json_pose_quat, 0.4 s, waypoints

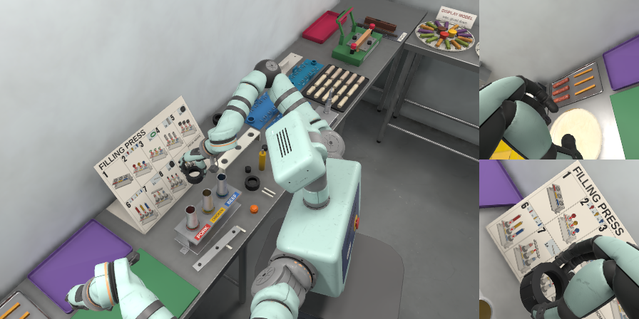R 470 -73 214, 2 0 -100, 100 6 1, 49, tips 13 8 105, 20 70 105, 5 70 105. L 452 440 334, 0 0 -100, -97 -26 0, 21, tips 14 -16 90, 14 -62 92, 5 -37 63. Base. Camera 34 626 1181, 25 -62 -75, -93 -37 0
{"right": {"position": [0.470, -0.073, 0.214], "rotation": [0.006, 0.686, 0.727, 0.004], "gripper": 0.049, "thumb": [0.013, 0.008, 0.105], "index": [0.020, 0.070, 0.105], "middle": [0.005, 0.070, 0.105]}, "left": {"position": [0.452, 0.440, 0.334], "rotation": [0.001, -0.794, 0.608, 0.000], "gripper": 0.021, "thumb": [0.014, -0.016, 0.090], "index": [0.014, -0.062, 0.092], "middle": [0.005, -0.037, 0.063]}, "base": [0.000, 0.000, 0.000]}

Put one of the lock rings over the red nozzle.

{"right": {"position": [0.430, 0.042, 0.218], "rotation": [0.006, 0.616, 0.788, 0.010], "gripper": 0.034, "thumb": [0.013, 0.021, 0.104], "index": [0.019, 0.063, 0.105], "middle": [0.005, 0.064, 0.105]}, "left": {"thumb": [0.014, -0.016, 0.091]}}
